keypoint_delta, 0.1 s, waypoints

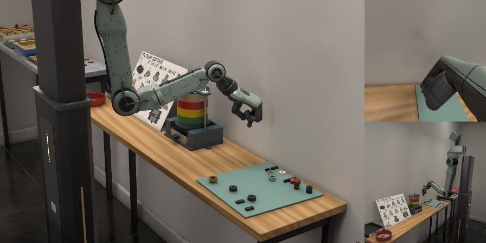R 254 802 2140, 6 99 9, 100 -6 -5, 0, tips 28 53 96, 23 57 149, 8 53 89, -14 48 80. Base. Camera 966, 0 35 94, 100 0 0

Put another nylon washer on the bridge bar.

R533547452528499504527493510t500501500i500501500m500500500r500500500 B501500500
